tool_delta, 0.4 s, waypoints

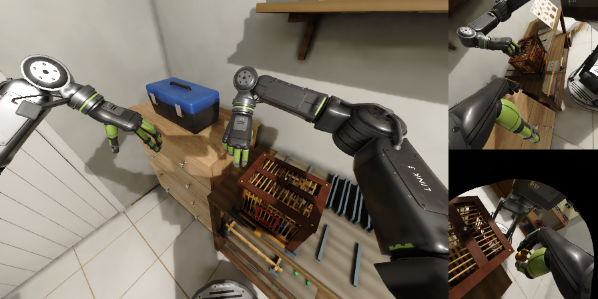R 54 334 327, 1 100 0, -24 0 -97, 17, tips 14 30 124, 24 61 126, 5 64 125, -10 43 56, -22 42 51. L -256 290 327, 0 100 0, -100 0 -9, 96, tips 15 12 123, 21 -106 124, 4 -106 125, -13 -107 122, -28 -104 102. Base. Camera 1424, 0 67 74, 100 0 0

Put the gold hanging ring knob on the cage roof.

R500500500500500500485t502513496i498493497m500494498r500500500l501500501 L500501500 B500500471
